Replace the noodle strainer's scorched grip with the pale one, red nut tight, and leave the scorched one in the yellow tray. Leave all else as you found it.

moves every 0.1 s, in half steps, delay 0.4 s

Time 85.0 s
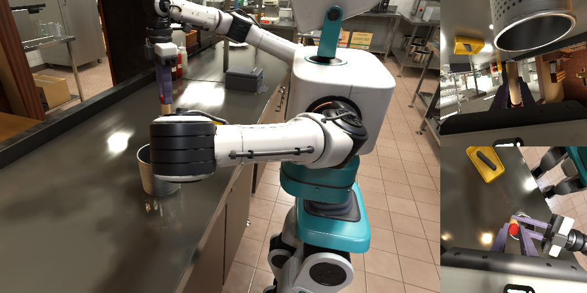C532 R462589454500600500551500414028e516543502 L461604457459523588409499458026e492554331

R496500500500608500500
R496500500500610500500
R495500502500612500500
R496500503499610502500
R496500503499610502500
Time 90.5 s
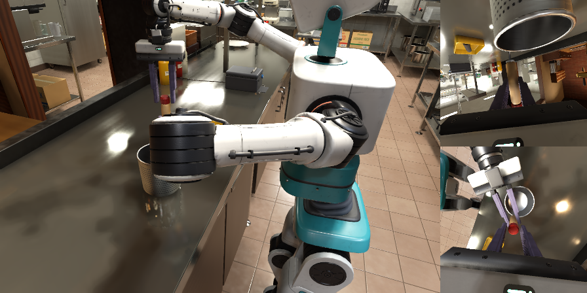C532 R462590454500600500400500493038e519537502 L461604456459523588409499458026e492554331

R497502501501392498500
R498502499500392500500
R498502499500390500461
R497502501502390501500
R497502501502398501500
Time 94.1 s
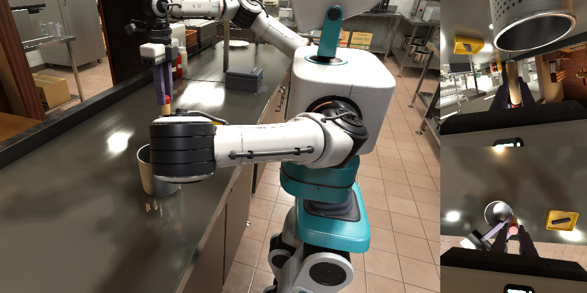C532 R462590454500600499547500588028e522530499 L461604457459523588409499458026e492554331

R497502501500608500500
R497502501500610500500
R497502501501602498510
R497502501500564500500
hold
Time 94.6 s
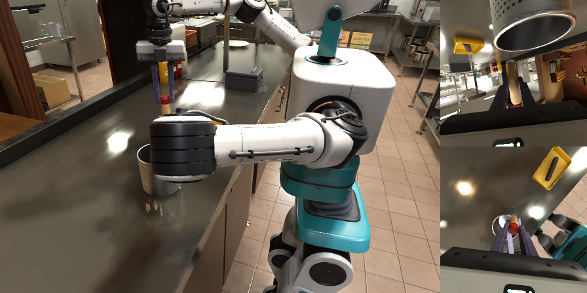C532 R462590454500600499600500505028e524525496 L461604457459523588409499458026e492554331

hold
hold
hold
R498500499500492500500
R498500499501454498500
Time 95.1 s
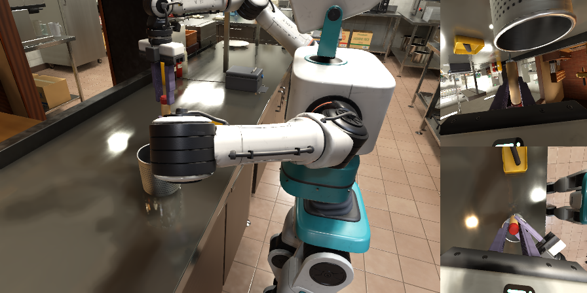C532 R462590454500600500585500448033e526522494 L461604457459523588409499458026e492554331

R497502501501414498500
R497502501500394500500
R499500502499392502500
R500500500500392500500
R497502501502390501500
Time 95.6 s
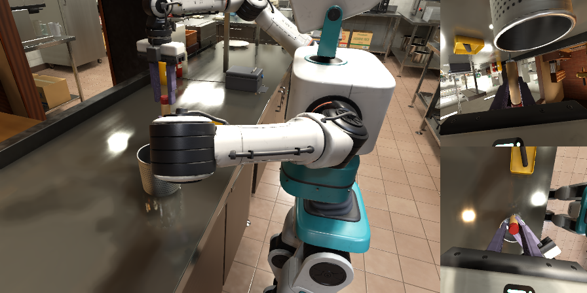C532 R462590454500600500592500461038e525523494 L461604457459523588409499458026e492554331

R496502500502390501500e494512506
R500502500500392500500
R498502499500392500500
R497502501500390500500
R497502501500390500500
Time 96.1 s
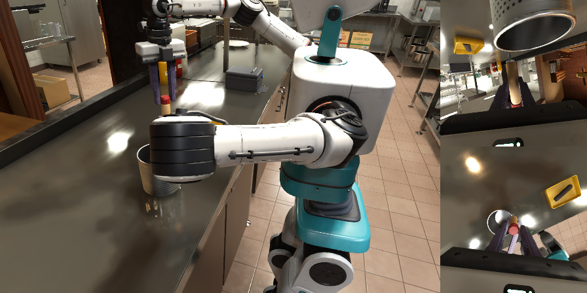C532 R462590454500600500581500558038e523528498 L461604457459523588409499458026e492554331

R497500501500392500500
R499502502500392500500
R498502499500390500500e496508503
R498502499502390501500
R498500499502392501500
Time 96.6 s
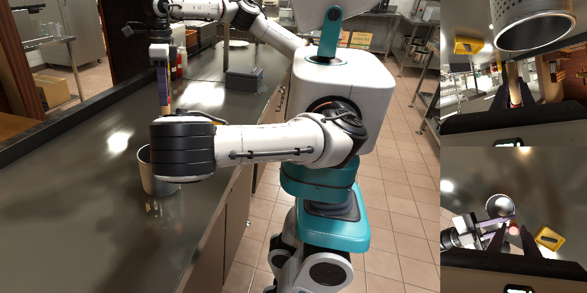C532 R462590454500600500481500598038e521532500 L461604457459523588409499458026e492554331

R499502502500392500500
R497502501500392500500
R497500501501390498500
R497502501501390498500
R497502501500392500500
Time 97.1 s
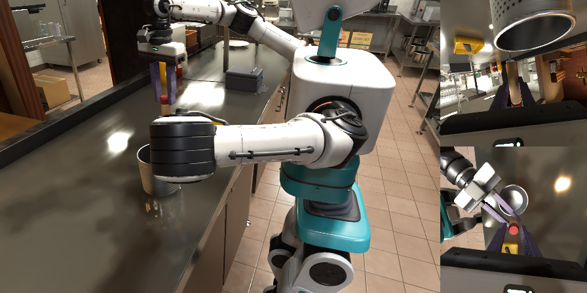C532 R462590454500600500406500534038e519535501 L461604456459523588409499458026e492554331

R500502500500392500500
R500502500502390501500
R498502499502390501500
R497500501500392500500e498504499
R497502501500392500461
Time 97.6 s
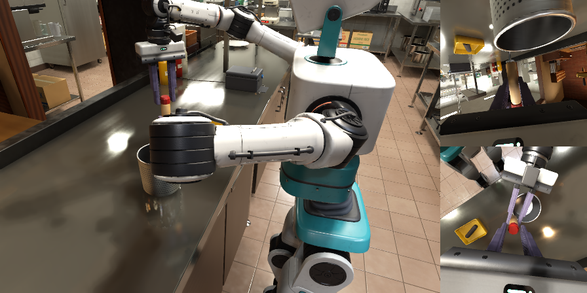C532 R462590454500600500422500437038e518539502 L461604457459523588409499458026e492554331

R497500501502390501500
R497502501502398501500
R497502501501436498500
hold
hold
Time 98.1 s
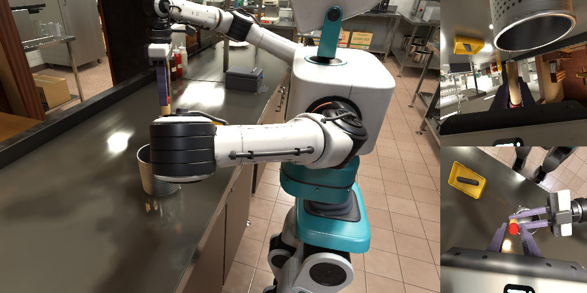C532 R462590454500600500515500401038e517542502 L461604457459523588409499458026e492554331

R499502502500500500500
hold
hold
hold
hold
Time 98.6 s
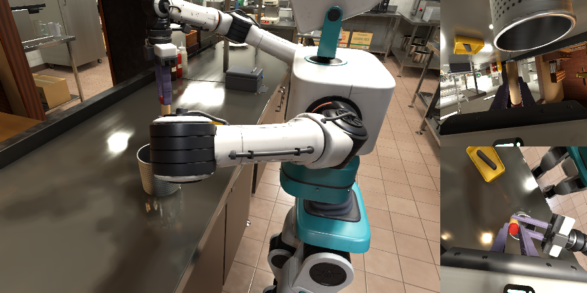C532 R462590454500600500551500414028e516543502 L461604457459523588409499458026e492554331

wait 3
R497502501500546500500
R497502501500592500500
R497502501500608500500
R497502501498610499500
R497502501498610499500e506486501
R498502499498608499500
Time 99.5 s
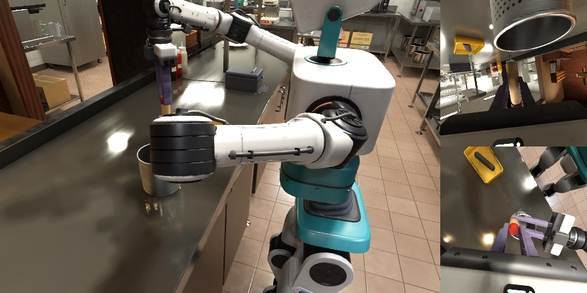C532 R462590454500600500539500408028e516543503 L461604457459523588409499458026e492554331

R498502499500608500500
R498502499500610500500
R497502501498610499500
R497504501499608502500
R498504499499608502500
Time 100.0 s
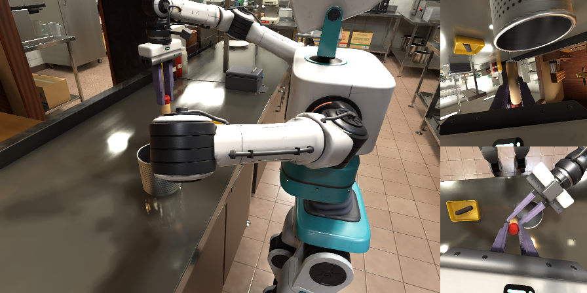C532 R462590455500600500450500414028e517540502 L461604457459523588409499458026e492554331

R496504500499604502500e507484499
R496504500500580500500
R496502500499552502500
R497502501499538502500
R497504501499536502500
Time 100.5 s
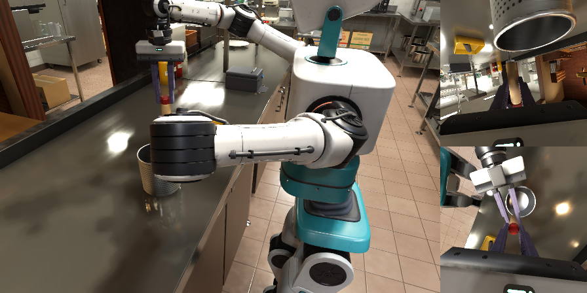C532 R462590454500600500400500509028e518537502 L461604457459523588409499458026e492554331

R496504500499536502500
R496502500501540503500
R496502500502566501500
R496504500502594501500
R497504501501606503500
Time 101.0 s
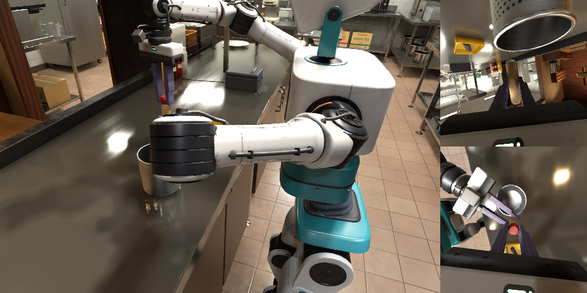C532 R462590454501600500419501559028e519535501 L461604457459523588409499458026e492554331

R497504501501608503500e511480497
R497504501502608501500
R497504501502610501500
R497504501502610501500
R497504501502608501500
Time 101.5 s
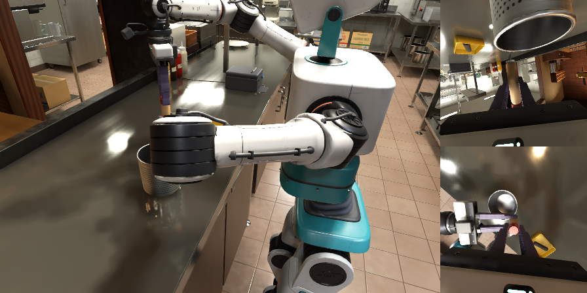C532 R462590454501600499477501597028e520533500 L461604456459523588409499458026e492554331

R497504501501608498500
R497504501501610498500e510478485
R497504501501610498500
R497504501501608498500
R499504502501608498500
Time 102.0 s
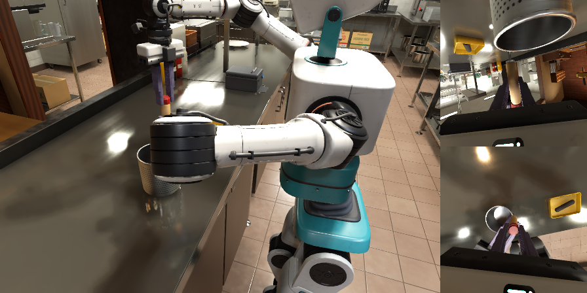C532 R462590454500600499571501570028e523529499 L461604457459523588409499458026e492554331

R499504502500602500510
R497504501501564498500
R497504501501522498500
hold
R497498501500492500500
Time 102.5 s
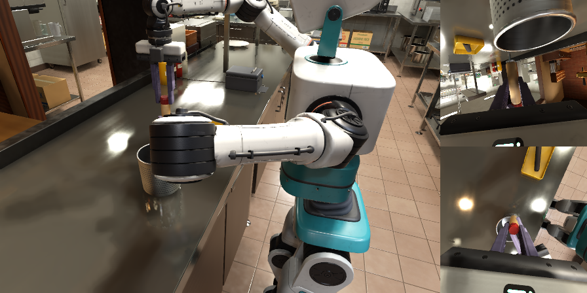C532 R462590454500600500597500475028e525524495 L461604457459523588409499458026e492554331

R498498499500456500500
R498502499500416500500
R499502502500398500500
R499502502500396500500
R497500501500396500500
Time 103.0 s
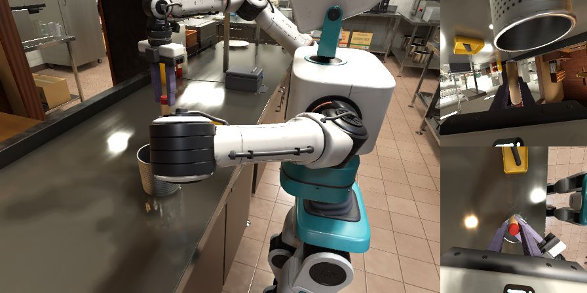C532 R462590454500600500587500450038e526523494 L461604457459523588409499458026e492554331

R498502499500396500500
R498502499500396500500
R499502502502396501500e495510504
R497500501500396500500
R498500499500394500500
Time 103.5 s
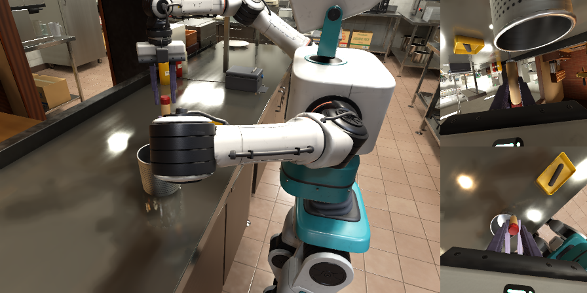C532 R462590454500600500593500537038e523527498 L461604457459523588409499458026e492554331

R497502501500396500500
R497502501500396500500
R497502501500396500500
R497502501500396500500
R498502499500396500500
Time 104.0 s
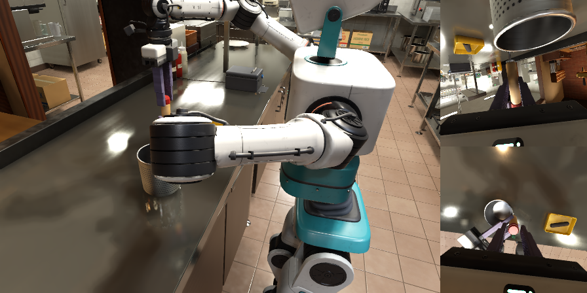C532 R462590454500600500520500598038e521531499 L461604457459523588409499458026e492554331

R498502499500394500500e496506503
R500502500500394500500
R499502502500396500500
R497502501500396500500
R497500501502396501500
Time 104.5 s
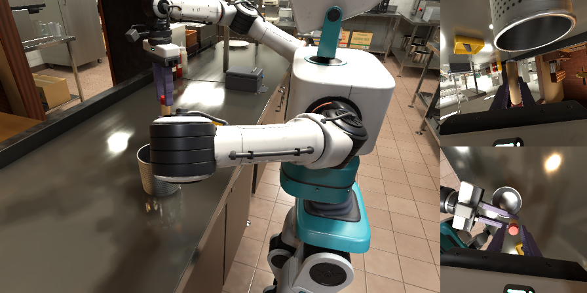C532 R462590454500600500429500571038e519535501 L461604457459523588409499458026e492554331

R497500501502396501500
R497502501500396500500
R497502501501396498500
R499502502501396498461
R498500499500396500500
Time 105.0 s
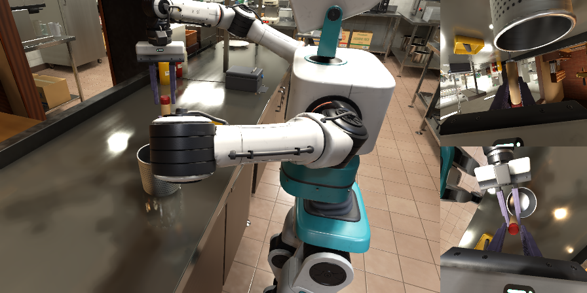C532 R462590454500600500402500479038e518538502 L461604457459523588409499458026e492554331

R498502499500402500500
R499502502502438501500
hold
hold
R497500501
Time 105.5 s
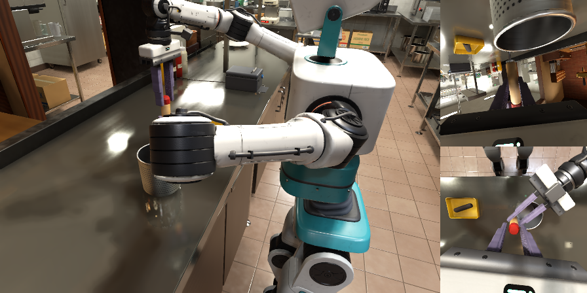C532 R462590454500600500455500411038e517541502 L461604456459523588409499458026e492554331

hold
hold
R499500502500500500500
R499500502500506500500
R498500499500542500500e504490497
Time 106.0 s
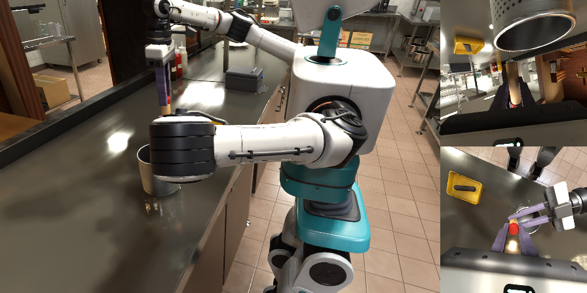C532 R462590454500600500490500400028e516542503 L461604457459523588409499458026e492554331

R498500499500582500500
R498500499500600500500
R497500501500602500500
R497500501500602500500
R498500499500602500500
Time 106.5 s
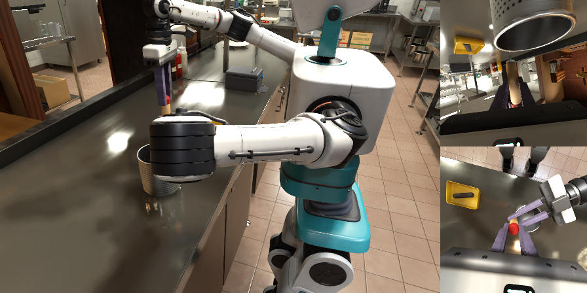C532 R462590454500600500468500405028e517541503 L461604457459523588409499458026e492554331

R498500499500602500500
R497500501500602500500e506484497
R497500501499602502500
R497500501499602502500
R497500501500602500500
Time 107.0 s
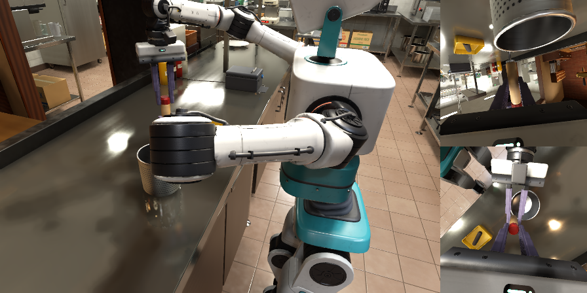C532 R462590454500600500404500472028e518539502 L461604456459523588409499458026e492554331

R497500501500602500500
R497500501499602502500
R497500501499600502500e508482498
R497500501500582500500
R496500500500564500500
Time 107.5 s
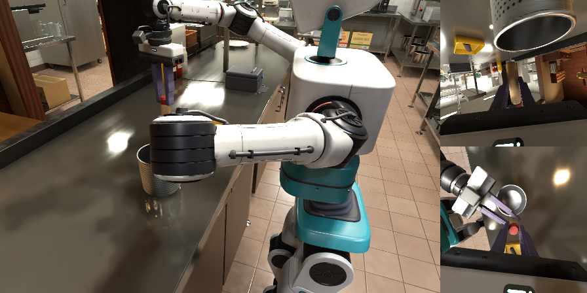C532 R462590454500600500422500563028e519536501 L461604457459523588409499458026e492554331

R496500500500556500500
R497500501499552502500
R497500501499538502500
R497500501500526500500
R496500500500520500500
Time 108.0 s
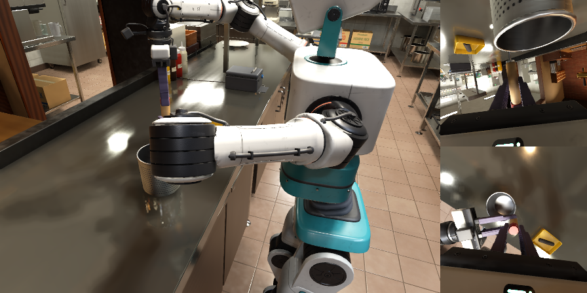C532 R462590454501600500487500599028e520533500 L461604457459523588409499458026e492554331

R497500501500518500500
R497500501499520502500
R497500501499520502500
R496500500500518500500
R496500500502518501500
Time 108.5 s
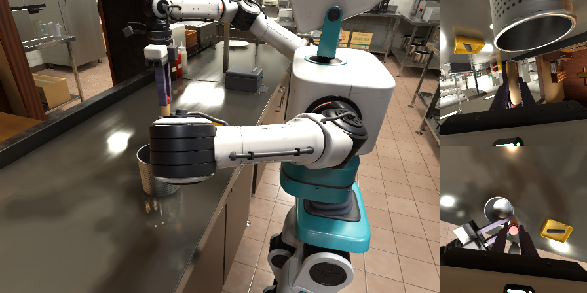C532 R462590454501600500515500599028e521532500 L461604457460523589409499459026e492554330

R497500501502520501500
R497502501499520502500
R496502503499520502500
R497502501500520500500
R496500500502520501500
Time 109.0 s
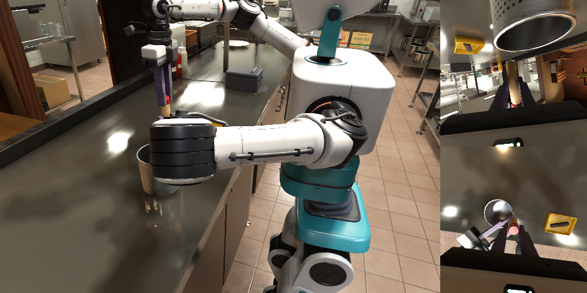C532 R462590454500600500531500595028e521531499 L461604456460523589409499459026e492554330

R497500501502520501500
R496502503500520500500
R496502503499518502500
R497500501500520500500
R497500501502522501500
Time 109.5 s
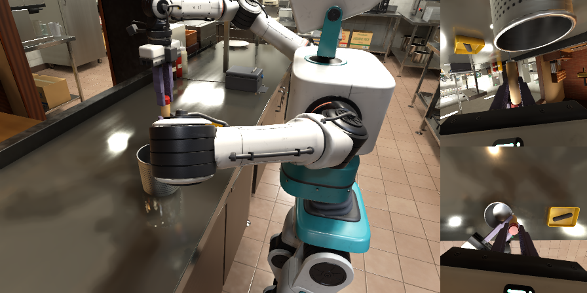C532 R462590454500600500546500589028e521531499 L461604456460523589409499459026e492554330

R497500501502534501500
R497500501500546500500e507488495
R499500502500494500500 L499500502500500500500
hold
R500500500 L500500500
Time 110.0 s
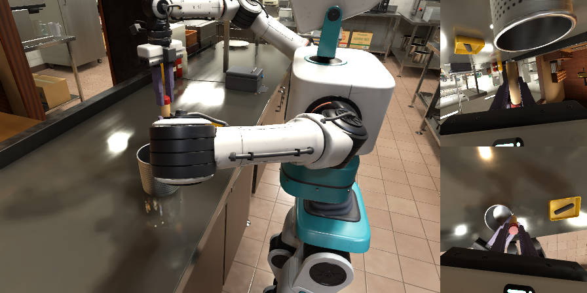C532 R462590454500600500561500579028e522530499 L461605457460523589409499459026e492554330

hold
hold
R500500500500518500500 L500504500
R500500500500538500500 L500506500
R500500500500548500500 L500510500
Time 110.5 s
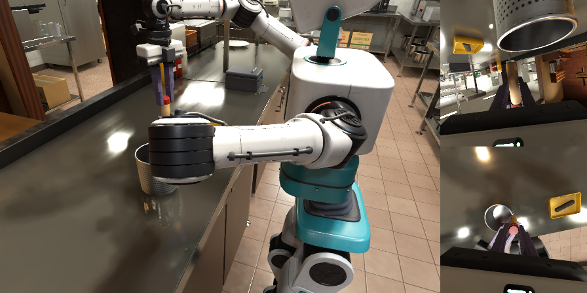C532 R462590454500600499564500577028e522529499 L460605457459523588409499458026e492554331

R499500502501548498500 L500512500
R499500502501550498500 L500514500
R499500502503548499500
R499500502503532499500
hold
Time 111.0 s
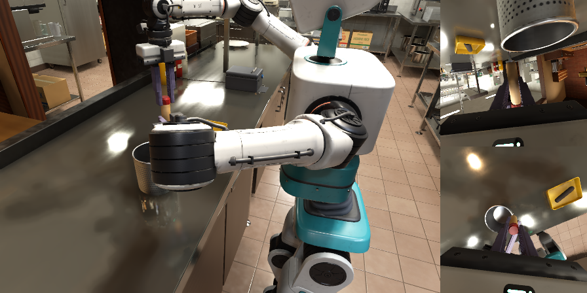C532 R462590454500600499579500562028e523528499 L461605457461522589408499460026e492556329

hold
hold
hold
hold
hold
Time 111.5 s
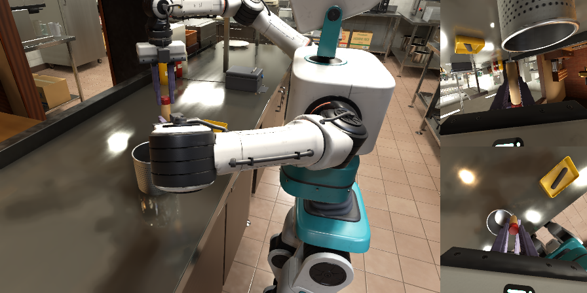C532 R462590454500600499593500535028e523527498 L461605457461521589408499460025e492557329

hold
hold
L499500502500500500500
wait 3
R502500501500502500527 L500502500500500500539
hold
hold
L499502497500498500500
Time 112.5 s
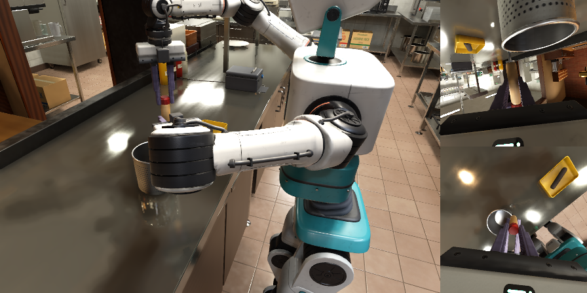C532 R462590454500600499594500535028e523527498 L460605457461521590408499460025e492557329

hold
hold
hold
R500494500 L502502496498500499500
R500488500 L505506491498498499500
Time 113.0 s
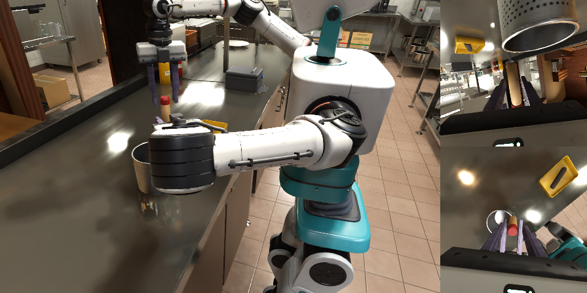C532 R462590454500600499594500534052e523527498 L461605457461521590408499460043e492557329

R501478498500498500500 L509504480498498499500
R504468500 L512498468
R518462505502492501500 L514490457
R536460510500486500500 L512486448
R558466519500478500500 L510486439
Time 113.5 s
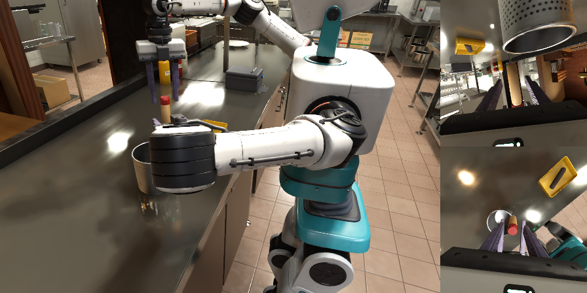C532 R462589454500600499594500534055e524527498 L461606455460522589409499459064e492557329

R576472527500470500500 L503486434
R581478527501466498500 L502486437
R575484524501468498500 L498488444
R559490520501476498500 L497492458
R541492513499484497500 L499494472
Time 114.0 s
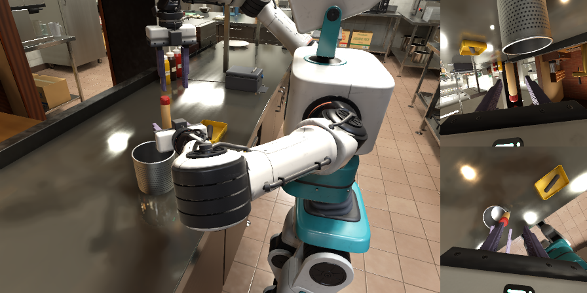C532 R470580457500600500590500544055e529521503 L464603443460523589409499459064e502558315

R521496507499490497500 L499496486
hold
hold
hold
hold
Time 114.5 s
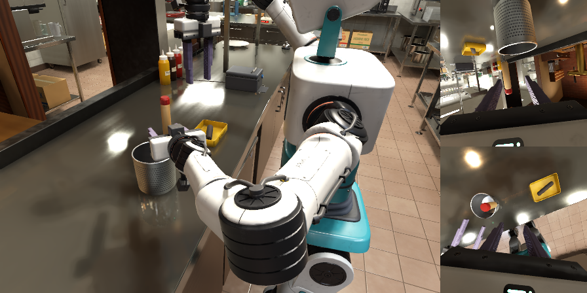C532 R488575463500600500575500566055e539517516 L464600429460523589409499459064e516562303

hold
hold
R501500498
hold
hold
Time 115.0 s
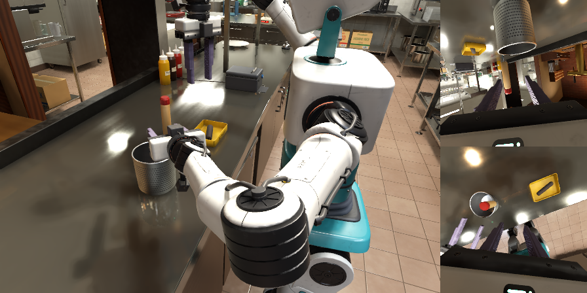C532 R488575463501600500575500566055e539518517 L464600429460523589409499459064e517562302

hold
hold
hold
hold
hold
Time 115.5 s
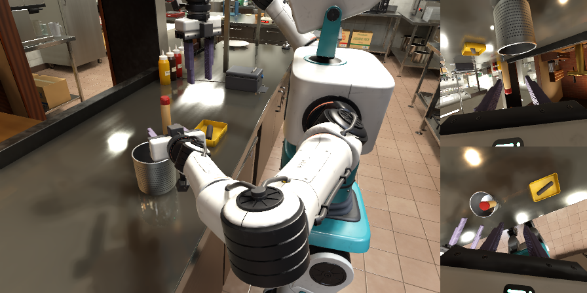C532 R488575463501600500575500566055e539518517 L464600429460523589409499459064e517562302

done
